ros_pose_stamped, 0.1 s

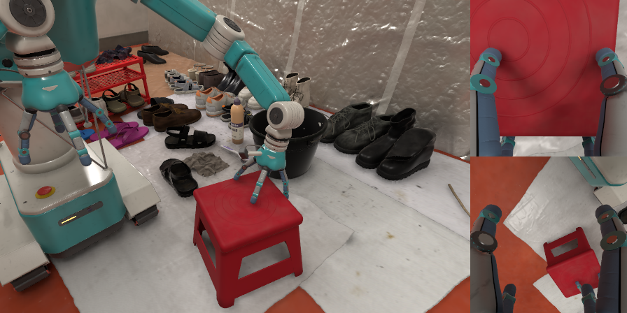R 418 15 475, 0 0 -100, 0 100 0, 126, tips 0 -73 123, 72 0 123, 0 72 123, -72 0 123. L 520 400 214, -9 -27 -96, -87 -44 20, 126, tips 0 73 123, 73 0 123, 0 -73 123, -74 0 123. Camera 942 -55 740, -63 54 -56, 66 75 -2
right_pose: {position: {x: 0.4177, y: 0.0153, z: 0.4750}, orientation: {x: -0.001, y: -1.000, z: -0.002, w: 0.002}}
right_gripper: {position: 0.1261}
right_thumb: {thumb_x: 0.0000, thumb_y: -0.0725, thumb_z: 0.1232}
right_index: {index_x: 0.0724, index_y: 0.0000, index_z: 0.1233}
right_middle: {middle_x: 0.0000, middle_y: 0.0724, middle_z: 0.1233}
right_ring: {ring_x: -0.0724, ring_y: 0.0000, ring_z: 0.1233}
left_pose: {position: {x: 0.5198, y: 0.4001, z: 0.2144}, orientation: {x: 0.849, y: -0.509, z: 0.033, w: 0.140}}
left_gripper: {position: 0.1261}
left_thumb: {thumb_x: 0.0000, thumb_y: 0.0727, thumb_z: 0.1231}
left_index: {index_x: 0.0728, index_y: 0.0000, index_z: 0.1231}
left_middle: {middle_x: 0.0000, middle_y: -0.0731, middle_z: 0.1230}
left_ring: {ring_x: -0.0735, ring_y: 0.0000, ring_z: 0.1228}

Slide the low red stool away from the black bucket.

left_pose: {position: {x: 0.5145, y: 0.3882, z: 0.2146}, orientation: {x: 0.853, y: -0.501, z: 0.036, w: 0.143}}
left_middle: {middle_x: 0.0000, middle_y: -0.0727, middle_z: 0.1231}
left_ring: {ring_x: -0.0728, ring_y: 0.0000, ring_z: 0.1231}
